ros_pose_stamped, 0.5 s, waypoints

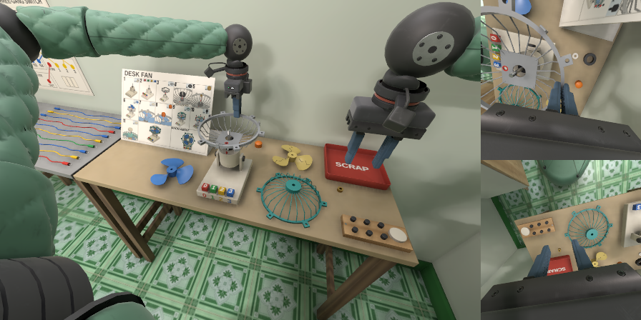R 517 -94 247, 0 -1 -100, -8 100 -1, 42. L 710 261 194, 0 0 -100, 100 8 0, 4. Camera 141 32 509, 71 27 -65, 36 -93 0
right_pose: {position: {x: 0.5173, y: -0.0945, z: 0.2471}, orientation: {x: -0.042, y: 0.999, z: -0.003, w: 0.002}}
right_gripper: {position: 0.0419}
left_pose: {position: {x: 0.7097, y: 0.2615, z: 0.1940}, orientation: {x: -0.676, y: -0.737, z: 0.001, w: 0.000}}
left_gripper: {position: 0.0040}

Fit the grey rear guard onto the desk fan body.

right_pose: {position: {x: 0.5173, y: -0.0945, z: 0.2471}, orientation: {x: -0.042, y: 0.999, z: -0.002, w: 0.002}}
left_pose: {position: {x: 0.7082, y: 0.2629, z: 0.1874}, orientation: {x: -0.676, y: -0.737, z: 0.002, w: 0.001}}
left_gripper: {position: 0.0004}
